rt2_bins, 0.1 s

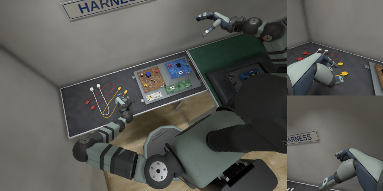R 480 -306 457, 36 80 -48, 93 -36 9, 81, tips 13 -10 103, 18 89 104, 3 90 105, -11 90 102. L 512 140 69, 43 -64 -63, -81 -58 4, 17, tips 12 -19 104, 12 -60 105, 5 -37 62, -8 -34 56. Base. Camera 163 221 985, 29 -19 -94, -53 -85 1

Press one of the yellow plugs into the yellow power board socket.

0 128 128 128 128 128 128 0 128 128 128 128 128 128 128 128 128 128 128 128 135 125 123 126 128 121 196 128 128 128 128 128 128 128 128 128 128 128 128 128 128 128
